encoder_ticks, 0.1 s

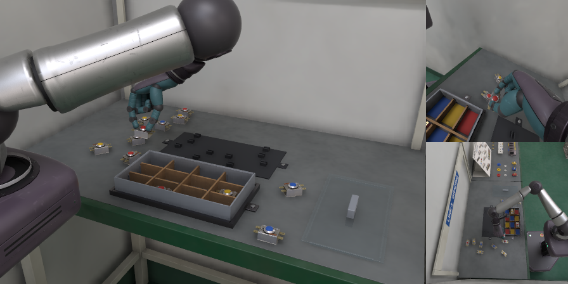R joints 53 73 70 84 -26 77 -71, 483 -9 98, -34 4 -94, 0 100 4, 10, tips 15 29 124, 16 64 124, 7 44 65, -10 42 58, -21 41 53. Torso joints 691. Camera -325 -510 501, 84 33 -43, 37 -93 0
2653,2881,2845,3001,1756,2919,1235,10,15,29,124,16,64,124,7,44,65,-10,42,58,-21,41,53,691

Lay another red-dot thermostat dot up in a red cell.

2753,2878,2837,3052,1756,2924,1194,0,16,32,123,16,61,124,7,44,64,-10,42,58,-21,41,53,691
